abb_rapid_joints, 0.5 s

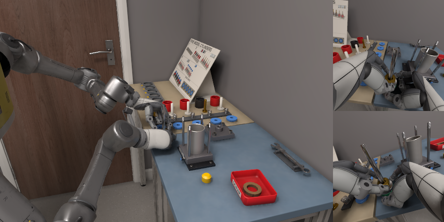R joints 28 22 -55 110 -9 -59 118, 618 50 16, 31 75 -59, 93 -38 0, 27, tips 14 20 134, 17 77 135, 7 48 68, -11 47 60. L joints 43 45 -64 123 10 -72 122, 617 58 51, 24 -57 -79, -93 -38 0, 17, tips 15 -26 134, 17 -72 136, 7 -47 79, -11 -44 70. Torso joints 650. Base. Camera 444 -741 500, 21 89 -42, 97 -24 -2
T_ROB_R: MoveAbsJ [27.8,21.9,-55.1,109.7,-9.5,-59.5,118.2], vmax, fine, tool0;
T_ROB_R: g_MoveTo 26.8;
T_ROB_R: Set_thumb [13.5,19.8,133.9];
T_ROB_R: Set_index [16.8,77.2,135.2];
T_ROB_R: Set_middle [7.2,48.4,67.5];
T_ROB_R: Set_ring [-10.6,46.8,60.3];
T_ROB_L: MoveAbsJ [43.0,44.7,-64.3,123.3,10.1,-71.7,122.0], vmax, fine, tool0;
T_ROB_L: g_MoveTo 16.9;
T_ROB_L: Set_thumb [14.6,-26.3,134.3];
T_ROB_L: Set_index [16.5,-72.0,135.6];
T_ROB_L: Set_middle [6.7,-46.8,79.1];
T_ROB_L: Set_ring [-10.6,-43.8,70.3];
Set_torso [650.4];
Set_base [0.0,0.0,0.0];

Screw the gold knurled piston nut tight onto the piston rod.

T_ROB_R: MoveAbsJ [27.7,21.8,-55.2,109.2,-9.7,-59.2,118.2], vmax, fine, tool0;
T_ROB_R: g_MoveTo 11.3;
T_ROB_R: Set_thumb [15.6,46.0,127.8];
T_ROB_R: Set_index [19.9,52.1,128.2];
T_ROB_R: Set_middle [7.2,48.4,67.4];
T_ROB_R: Set_ring [-10.6,46.9,60.3];
T_ROB_L: MoveAbsJ [56.4,57.0,-75.0,115.2,41.9,-30.5,87.6], vmax, fine, tool0;
T_ROB_L: g_MoveTo 1.1;
T_ROB_L: Set_thumb [15.5,-40.8,131.3];
T_ROB_L: Set_index [17.4,-58.7,132.2];
T_ROB_L: Set_middle [6.7,-46.8,73.5];
T_ROB_L: Set_ring [-10.6,-43.8,64.4];
Set_torso [651.4];
